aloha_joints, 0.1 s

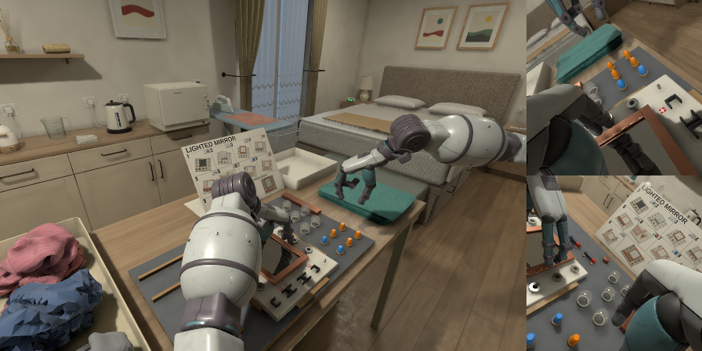R joints 82 69 -59 123 63 -66 33, 652 -272 174, 0 0 -100, 94 35 0, 24, tips 21 27 153, 22 89 155, 9 54 93. L joints 76 27 -50 89 81 -79 -43, 729 3 74, 1 -1 -100, -1 100 -1, 117, tips 21 11 153, 30 -128 154, 6 -127 154. Torso joints 477. Base. Camera 315 440 599, 65 -62 -44, -68 -73 2
[1.333, 0.467, -0.877, 1.553, 1.411, -1.386, -0.753, 0.99, 0.021, 0.011, 0.153, 0.030, -0.128, 0.154, 0.006, -0.127, 0.154, 1.439, 1.202, -1.028, 2.142, 1.092, -1.146, 0.574, 0.20, 0.021, 0.027, 0.153, 0.022, 0.089, 0.155, 0.009, 0.054, 0.093, 0.477, 0.000, 0.000, 0.000]

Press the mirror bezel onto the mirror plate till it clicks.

[1.333, 0.467, -0.877, 1.553, 1.411, -1.386, -0.752, 0.91, 0.021, 0.007, 0.154, 0.030, -0.123, 0.155, 0.006, -0.125, 0.155, 1.439, 1.202, -1.028, 2.142, 1.092, -1.146, 0.574, 0.21, 0.022, 0.026, 0.153, 0.022, 0.089, 0.155, 0.009, 0.055, 0.093, 0.476, 0.000, 0.000, 0.000]
